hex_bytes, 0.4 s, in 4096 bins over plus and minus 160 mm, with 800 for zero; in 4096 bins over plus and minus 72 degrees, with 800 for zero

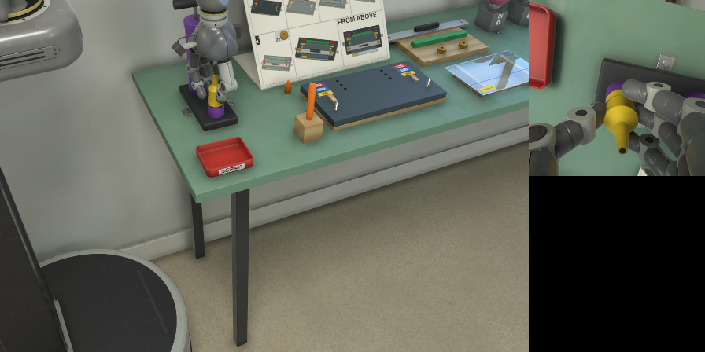R -92 702 1078, 0 100 0, -56 0 83, 27, tips 0 -22 174, 30 14 174, 0 28 178, -30 14 174. Base. Camera 792, 2 67 74, 100 -3 0

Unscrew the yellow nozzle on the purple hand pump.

7EB80B7F57FB8002D3EC78007B882C80081A81580082080780081A814800800800
